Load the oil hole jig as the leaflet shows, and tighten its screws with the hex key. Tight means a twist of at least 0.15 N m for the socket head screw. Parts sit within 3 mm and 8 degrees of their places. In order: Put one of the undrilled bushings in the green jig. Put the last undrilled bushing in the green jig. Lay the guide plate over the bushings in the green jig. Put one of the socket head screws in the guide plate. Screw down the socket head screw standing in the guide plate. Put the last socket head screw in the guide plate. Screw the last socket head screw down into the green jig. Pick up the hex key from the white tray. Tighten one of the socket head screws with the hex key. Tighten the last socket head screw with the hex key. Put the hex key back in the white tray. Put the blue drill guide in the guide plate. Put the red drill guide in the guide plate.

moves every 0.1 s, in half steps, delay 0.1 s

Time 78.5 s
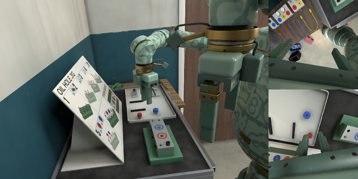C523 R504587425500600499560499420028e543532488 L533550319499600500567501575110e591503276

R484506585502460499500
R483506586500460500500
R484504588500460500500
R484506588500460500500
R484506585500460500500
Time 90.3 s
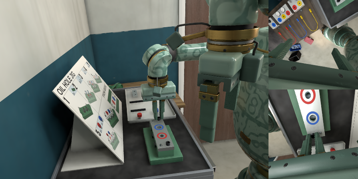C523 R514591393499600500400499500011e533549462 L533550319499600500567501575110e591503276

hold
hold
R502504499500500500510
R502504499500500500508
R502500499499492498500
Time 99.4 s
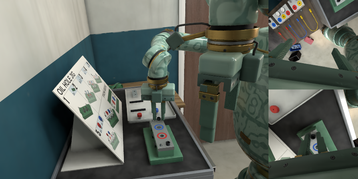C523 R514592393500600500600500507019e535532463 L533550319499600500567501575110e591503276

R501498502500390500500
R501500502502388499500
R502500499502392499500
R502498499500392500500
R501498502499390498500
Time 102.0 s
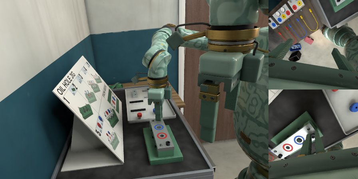C523 R515592392500600500549500587011e536528462 L533550319499600500567501575110e591503276

R499500503500610500500e497516507
R501500502500612500500
R502500503500612500500
R502500503500608500500
R502500503500610500500
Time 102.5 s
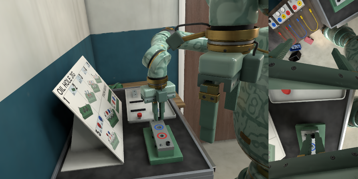C523 R514592392500600499600500496011e535532463 L533550319499600500567501575110e591503276

R502500503500610500500e497518502
R502500503500610500500
R505500504500610500500
R505500504500610500500
R505500504502610499500
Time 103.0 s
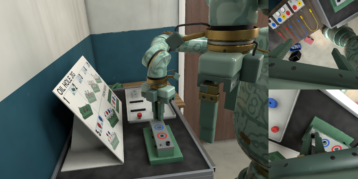C523 R514592392499600499558500418011e534536463 L533550319499600500567501575110e591503276

R504500502502610499500e497524499
R506500501500612500500
R506500501500610500500
R506500501499610498500
R506500501499610498500
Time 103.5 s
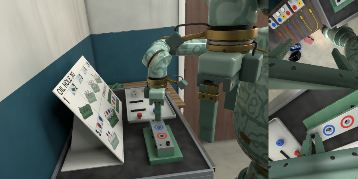C523 R514592393499600500463500407011e534542463 L533550319499600500567501575110e591503276

R504498499499610498500
R504498499500610500500
R504498499498610501500
R504498499498602501500e498530494
R503498498500566500500
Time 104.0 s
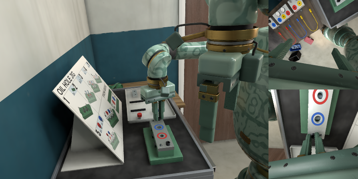C523 R514592393500600500402500482011e533548463 L533550319499600500567501575110e591503276

hold
hold
hold
R502498499497500499510
R502498499497500499508
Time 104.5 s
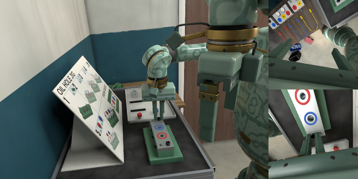C523 R514592393500600500400500502016e533549462 L533550319499600500567501575110e591503276

R502500499500498500500
hold
R503500501500476500500
R501498502500434500500
R501498502500402500500
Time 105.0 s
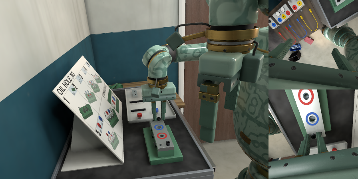C523 R515592393500600500402500480019e533548462 L533550319499600500567501575110e591503276

R500498500500390500500
R502498499500388500500
R502498499502390499500
R500498500502392499500
R500500500500390500500
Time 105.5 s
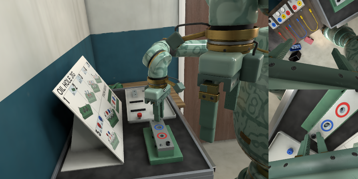C523 R514592393500600500474500403019e534541463 L533550319499600500567501575110e591503276

R501500502500388500500
R501498502500392500500
R502498499499390498500
R502498499500390500500e502490503
R501498502500392500500
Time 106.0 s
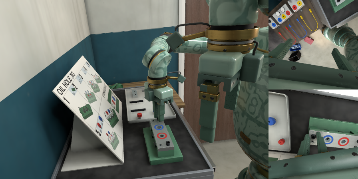C523 R515592393500600500560500420019e534536463 L533550319499600500567501575110e591503276

R501498502500390500500
R500498500500390500500
R502500499502390499500
R500500500502392499500
R500500500500390500500
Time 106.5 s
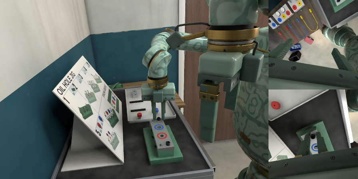C523 R514592393500600500600500508019e535531462 L533550319499600500567501575110e591503276

R501498502500390500500
R503498501500390500500
R502498499500390500500
R500498500502390499500
R501498502502388499500
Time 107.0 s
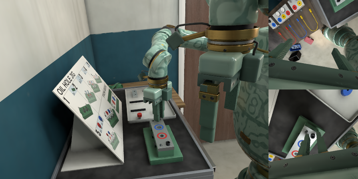C523 R514592393500600500538500593019e536528462 L533550319499600500567501575110e591503276

R501500502499390498500
R501500502499390498500
R500498500500390500500
R502498499501414502500
R502498499500456500500
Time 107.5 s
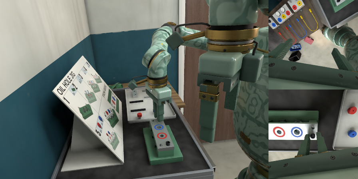C523 R515592393500600500452500588019e537525462 L533550319499600500567501575110e591503276

hold
hold
R501500502
R501500502500500500489
hold
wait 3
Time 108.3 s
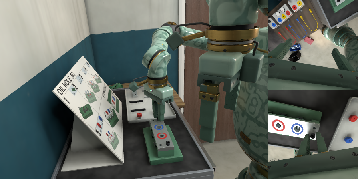C523 R514592393500600500451500587019e537525462 L533550319499600500567501575110e591503276

R502498499
hold
hold
R500498500501524502496
R500498500501566502500
R500498500500598500500e497514502
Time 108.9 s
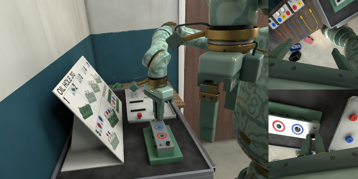C523 R515592393500600500463500593011e537525461 L533550319499600500567501575110e591503276

R501498502500610500500
R501498502500610500500
R501498502498608501500
R501498502498610501500
R501498502500610500500
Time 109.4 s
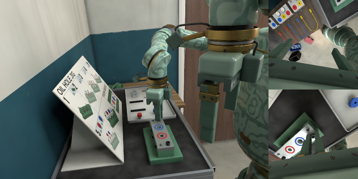C523 R515592392500600500565500576011e536529462 L533550319499600500567501575110e591503276

R501498502500608500500
R502498503500610500500
R502498503500610500500
R502498503500612500500e496520501
R502498503500610500500
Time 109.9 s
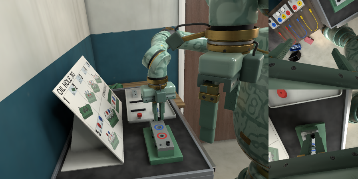C523 R514592392500600500600500496011e535532463 L533550319499600500567501575110e591503276

R502498503500610500500
R504498502500610500500
R504498502500610500500
R504498502500608500500
R504498502500610500500
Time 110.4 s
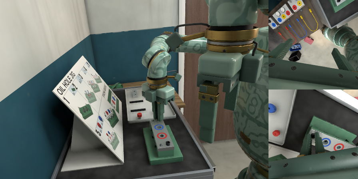C523 R514592393500600500549500413011e534537463 L533550319499600500567501575110e591503276

R504498502500610500500
R504498502500608500500
R506498501500610500500e497526499
R506498501500612500500
R504498499500608500500
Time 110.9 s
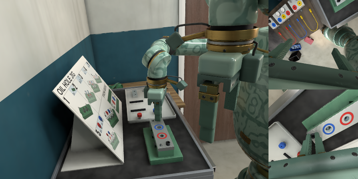C523 R514592393500600500444500417011e534542463 L533550319499600500567501575110e591503276

R504498499498610501500
R504498499498610501500
R504498499498610501500
R504498499499586498500
R503498498499542498500
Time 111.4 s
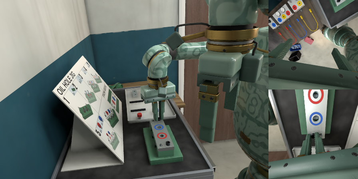C523 R514592393499600501400500491011e533548462 L533550319499600500567501575110e591503276

hold
R502498499500500500500
hold
R502498499500498500510
R502498499500498500508
hold
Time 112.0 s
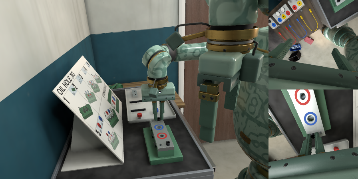C523 R514592393500600500400500501020e533548462 L533550319499600500567501575110e591503276

R503498501
R501498502500478500500
R501498502500436500500
R500500500500404500500
R502498499500394500500
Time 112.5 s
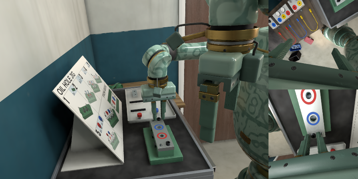C523 R515592393500600500404500472019e533545463 L533550319499600500567501575110e591503276

R502498499500392500500e501484502
R501498502500392500500
R501500502502394499500
R500500500502394499500
R502498499500394500500
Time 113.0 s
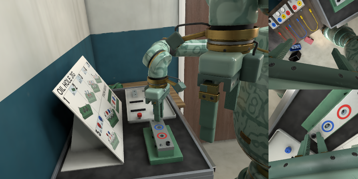C523 R514592393500600500471500404019e534540463 L533550319499600500567501575110e591503276

R502498499499394498500
R501498502499392498500
R501498502500392500500
R500500500500394500500
R500500500500394500500
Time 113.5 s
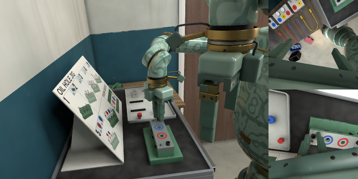C523 R515592393500600500563500422019e535535463 L533550319499600500567501575110e591503276

R503498501500394500500
R503498501500394500500
R500498500500396500500
R500498500500394500500e501494497
R500498500500392500500
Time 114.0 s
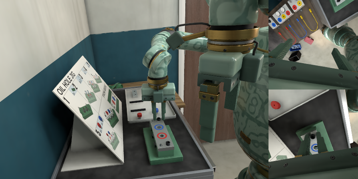C523 R514592393500600500598500518019e535531463 L533550319499600500567501575110e591503276

R503500501502392499500
R501498502502394499500
R500498500500392500500
R500500500499394498500
R501500502500394500500
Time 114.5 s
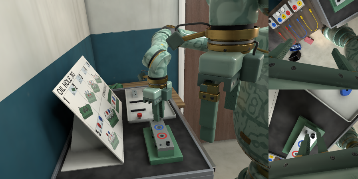C523 R515592393500600500540500592019e536528462 L533550319499600500567501575110e591503276

R501498502500392500500
R502498499500394500500
R502500499500408500500
R501502502500434500500
R501500502502460499500
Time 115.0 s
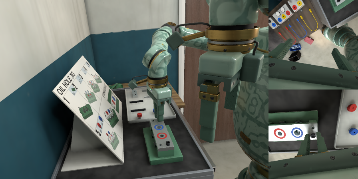C523 R515592393500600500458500591019e537526462 L533550319499600500567501575110e591503276

hold
R502500499500496500500
hold
hold
R500498500
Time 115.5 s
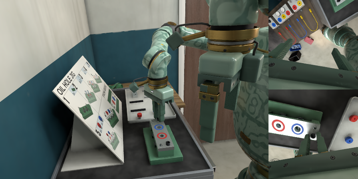C523 R515592393500600500451500587019e537525461 L533550319499600500567501575110e591503276

R500498500500500500489
hold
hold
hold
R501500502500508500496
R501500502500544500500
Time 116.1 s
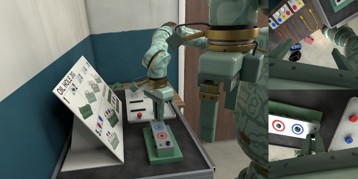C523 R514592393500600500452500587011e537525461 L533550319499600500567501575110e591503276

R501500502500584500500
R501500502500604500500
R501500502500606500500
R501500502501606502500
R501500502501608502500e496518505
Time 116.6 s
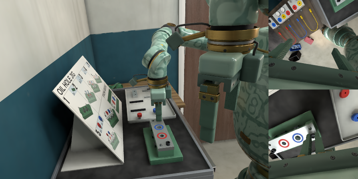C523 R514592393501600500528500596011e536527462 L533550319499600500567501575110e591503276

R501500502500608500500
R501500502498608501500
R501500502498608501500
R502500503500606500500
R502500503500608500500
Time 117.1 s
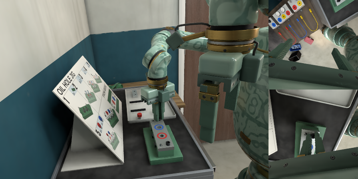C523 R514592392500600500596500529011e535531463 L533550319499600500567501575110e591503276

R502500503500608500500
R502500503500610500500
R504500502500608500500
R504498502500608500500
R504498502500606500500
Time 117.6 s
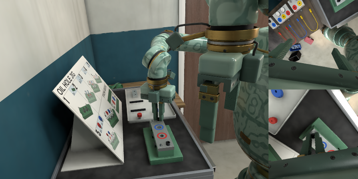C523 R514592393500600500570500429011e535535463 L533550319499600500567501575110e591503276

R504498502500608500500
R504498502500608500500
R504498502500608500500e498524504
R504498502500600500500
R504498502500562500500
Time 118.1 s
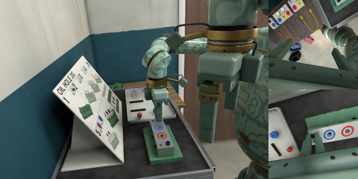C523 R514592393500600500490500401011e534540463 L533550319499600500567501575110e591503276

R504498499500524500500
hold
hold
R504498499500498500517
hold
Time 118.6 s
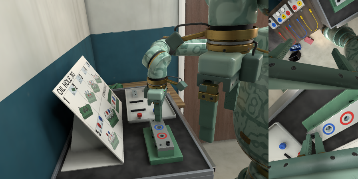C523 R514592393500600500470500405011e534540463 L533550319499600500567501575110e591503276

hold
R501498502
hold
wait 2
R501494502
R501488504500496500500
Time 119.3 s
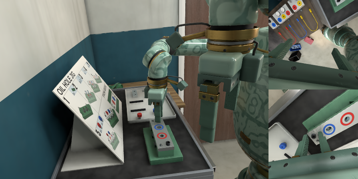C523 R515592393500600500471500404028e534540463 L533550319499600500567501575110e591503276

R501482516501490504500
R500478529500484507500
R500480543502476511500
R499484556502468513500
R499490563503464515500
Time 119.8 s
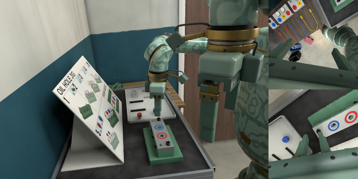C523 R514587402492600500488499401028e536536472 L533550319499600500567501575110e591503276

R499494568501464516500
R501498567500464514500
R501500567498464516500
R500500565498464516500
R499500563497464514500
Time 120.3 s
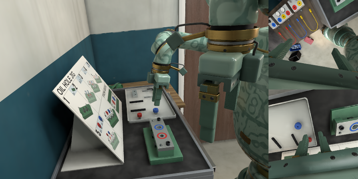C523 R514587419478597494522499402028e545536493 L533550319499600500567501575110e591503276

R500502565496462515500
R502504564496464515500
R502504564493464514500
R502504564492464513500
R503504563492464513500
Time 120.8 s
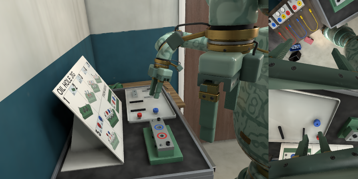C523 R513588436469593480553499415028e561541513 L533550319499600500567501575110e591503276

R502504561490462514500
R502504561489462512500
R503504563489464512500
R505504562488464511500
R505506562488462511500
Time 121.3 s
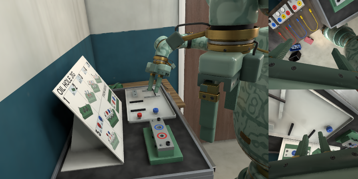C523 R514589453469586460578499438028e582547526 L533550319499600500567501575110e591503276

R505506562487462509500
R505508562487464509500
R507508560487464506500
R505508562487462506500
R507510560486462504500
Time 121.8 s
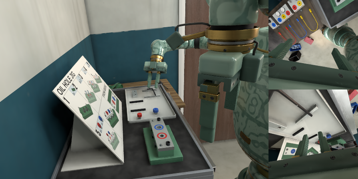C523 R515591469480578441595500468028e593548530 L533550319499600500567501575110e591503276

R509510561483462504500
R509512561483462504500
R508516559485464503500
R507516550488470501500
R507514539491476501500
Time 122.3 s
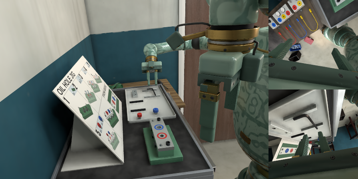C523 R517594484498569427600499496028e590550529 L533550319499600500567501575110e591503276

R505512526494484502500
R503510515497490499500
R503506508
hold
hold
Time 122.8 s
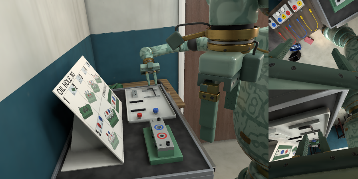C523 R517597489506566425600499507028e587551528 L533550319499600500567501575110e591503276

hold
R501506490501500502500
R501516483
R502524477
R501526476500498500500
